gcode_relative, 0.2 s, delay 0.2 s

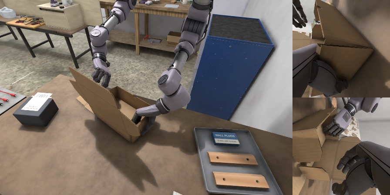R 284 -147 118, 80 -6 -59, 23 95 21, 31, tips 14 24 124, 23 70 125, 5 70 125, -11 40 66, -27 38 59. L 341 112 21, 62 -3 -79, 10 99 4, 6, tips 15 -37 123, 21 -58 124, 5 -58 125, -12 -59 122, -31 -62 109. Base. Camera 660 284 561, -66 -31 -69, -43 90 1

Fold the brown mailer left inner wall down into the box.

T1 G91 G1 X0.0 Y0.0 Z0.0 A0.0 B0.0 C0.0 S31.2
T2 G91 G1 X-0.1 Y-0.4 Z-5.6 A1.1 B0.2 C0.3 S0.2
